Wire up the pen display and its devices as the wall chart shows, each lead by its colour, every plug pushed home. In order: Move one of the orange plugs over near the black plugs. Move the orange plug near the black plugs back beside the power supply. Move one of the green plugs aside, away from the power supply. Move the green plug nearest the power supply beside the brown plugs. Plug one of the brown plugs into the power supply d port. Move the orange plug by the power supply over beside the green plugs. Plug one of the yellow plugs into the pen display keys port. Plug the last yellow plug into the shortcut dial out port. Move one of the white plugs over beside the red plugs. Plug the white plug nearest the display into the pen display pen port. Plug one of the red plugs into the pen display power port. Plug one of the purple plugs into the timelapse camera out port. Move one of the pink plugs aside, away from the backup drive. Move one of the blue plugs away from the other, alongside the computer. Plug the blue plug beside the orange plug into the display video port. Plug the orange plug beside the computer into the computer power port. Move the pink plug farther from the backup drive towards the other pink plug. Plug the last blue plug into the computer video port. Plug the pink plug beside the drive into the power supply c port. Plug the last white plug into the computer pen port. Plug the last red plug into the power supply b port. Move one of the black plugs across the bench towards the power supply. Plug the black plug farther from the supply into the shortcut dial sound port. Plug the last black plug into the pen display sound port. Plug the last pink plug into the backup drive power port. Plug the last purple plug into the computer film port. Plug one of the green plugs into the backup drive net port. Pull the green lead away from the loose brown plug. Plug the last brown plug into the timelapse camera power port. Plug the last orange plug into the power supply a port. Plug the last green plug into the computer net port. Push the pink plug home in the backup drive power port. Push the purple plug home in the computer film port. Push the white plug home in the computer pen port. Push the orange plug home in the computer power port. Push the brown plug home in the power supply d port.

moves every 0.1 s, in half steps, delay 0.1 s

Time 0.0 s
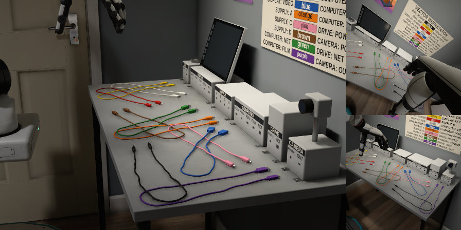C518 R440549593500600501599500514136t521485675i530648677m506649678r482650673l460647646e332509649

hold
Ri499500500m500498500
Ri497500500m500473498r500485502l500497502
Ri494500500m501437479r501441491l502469509
Ri493500499m502423446r502417458l509424494
Rm503446439r503430425l510414454
Rm502478457r502469435l506446436
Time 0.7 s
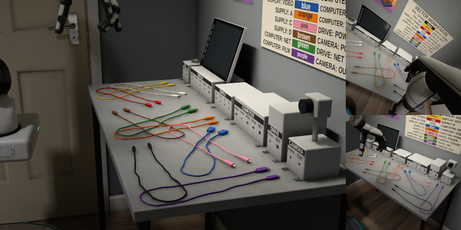C518 R440549593500600501599500513103t521484675i523646677m507572639r484573646l466587649e332509649

Rm501495484l501487452
Rm500499491r501500491l499502479
Ri500501500m500500494r501500497l501502491
R507506512503508501500t500506501i500496500
R519514531507522501500t500511501i500490500
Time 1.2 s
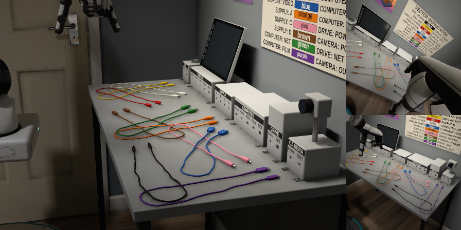C518 R440549593500600501599500513097t521484675i522643678m509562606r486557594l469556586e332509649

R525518543509532500500t500513501i500488500
R524516544508530498500t500513500i500489499
R515510528505520497500t500512500i500488500
R506504511t500512500i500488500
Rt499513500i499487499
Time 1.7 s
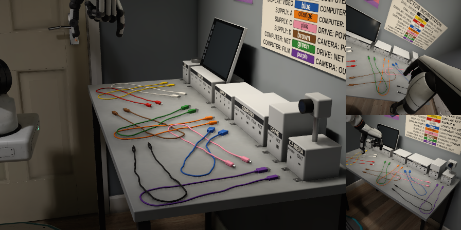C518 R445553603501600507600500490067t522505677i522624678m509562606r486557594l470556584e326510649

Rt500512500i500488493
R500500500500500500500t500510499i500488486
Rt501509494i502488481
Rt500510486i502489486
Rt501509483i502490493
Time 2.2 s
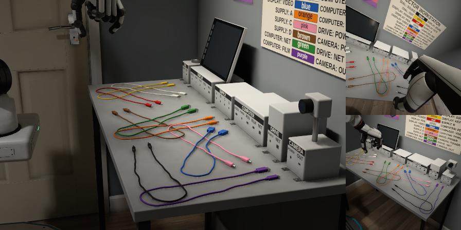C518 R445553603501600507600500490038t522523673i523601660m509562606r486557594l470556584e325510649

Rt499503491i500498499
Rt501506491i500496500
Rt502510495i500497500
Rt500502501i500497499m500500499
Rt500506499i501490496m500500496r500501497l500500497
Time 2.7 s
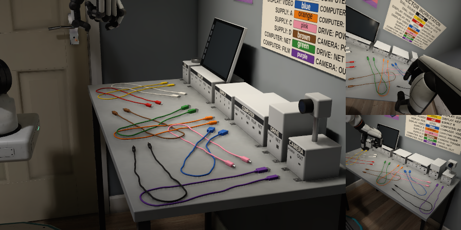C518 R445553603501600507600499490021t524536656i524594657m509562606r486557594l470556584e325510649

Rt500499498i500499500m500500501r499500500l500499500
Rm500500502r500500501
Rt501501499r500500502
R523504506500502500500t501504499i501498499m500501500r500501500l501500500
R565516515503506501500t501511497i501491496m500500496r500501496l501501497
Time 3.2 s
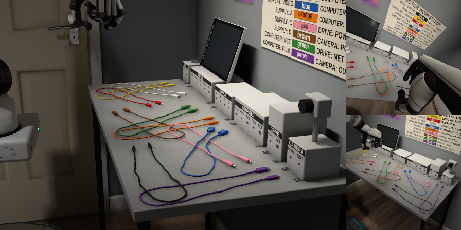C518 R445553603501600507599499490019t524537655i524593657m509562606r486557594l470555584e326510648

R594524522503508501500t501502500i500501500m500501500r499500500l500501500
R604526524502508499500m500500501r500500501l500500501
R600524526501508497500i499505502
R601526527503510496500r500500501
R590526531504516495500
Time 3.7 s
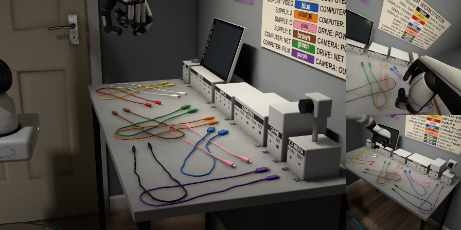C518 R470559609500600509599502483016t525540655i524593656m509562605r486557594l470555584e342506637

R571526539506524494500
R547520545507530492500
R519516544509534491500
R500512543510536490500
R493510542510536493500
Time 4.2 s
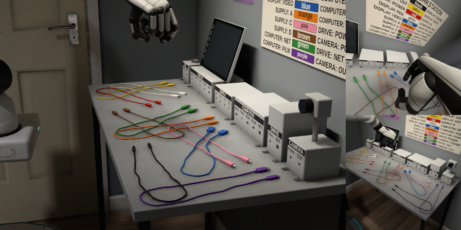C518 R484566621506599516591501458016t525540655i524593656m509562605r486557594l470555585e345506635

R493510542508536493500
R495510541510534493500
R495512541510534493500
R495514541507534492500
R496512543507536492500
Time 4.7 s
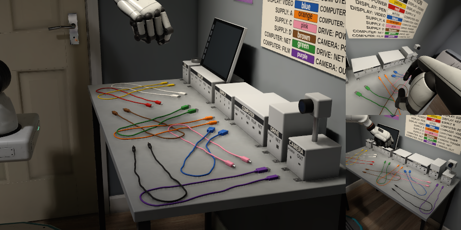C518 R483569632519596520572500431016t525540655i524593656m509562605r486557594l470555585e340506634

R494514544507536492500
R496514543507534492500
R496514543507534492500
R495514541507534492500
R496514543504534491500
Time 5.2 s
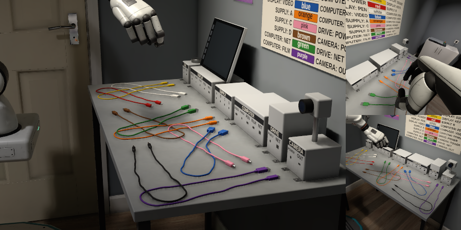C518 R483572644534592517545499411016t525540655i524593656m509562605r486557594l470555585e343506633

R497510533503528494500
R500504516
R498502501
hold
hold
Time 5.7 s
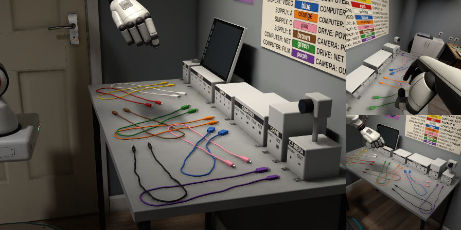C518 R482574649540591513530500405016t525540655i524593656m509562605r486557594l470555585e347506634

hold
hold
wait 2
B502497501
B508487505
B516474509
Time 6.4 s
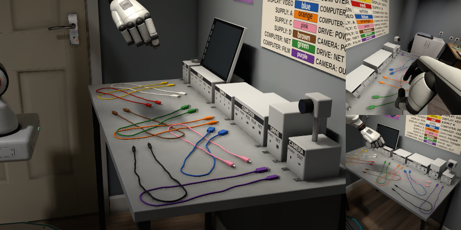C518 R483574649540591513531500405016t525540655i524593656m509562605r486557594l470555585e348506632

B523463513
B527456516
B529453518
B528455517
B525460515
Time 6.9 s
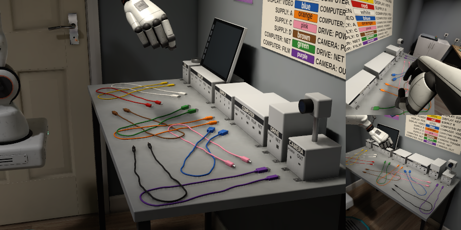C518 R498574637539591515536500407016t525540655i524593656m509562605r486557594l470555585e366506612

B519470511
B511484506
R495496503
hold
hold
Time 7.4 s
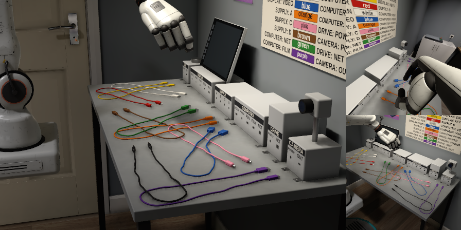C518 R507574632538591517539500408016t525540655i524593656m509562605r486557594l470555585e373506605

hold
hold
R499502498
R499514498e500514500
R499530498e500532500
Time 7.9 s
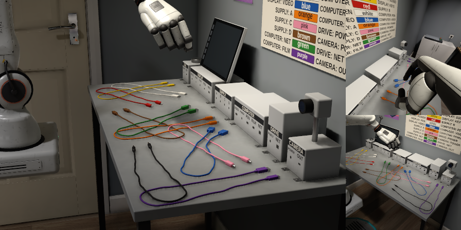C518 R507575632539591516539500408016t525540655i524593656m509562605r486557594l470555585e373507606

R499544498e500542500
R500550500e500542500
R500548500e500540500
R499538498e500540500
R499536498e499542498
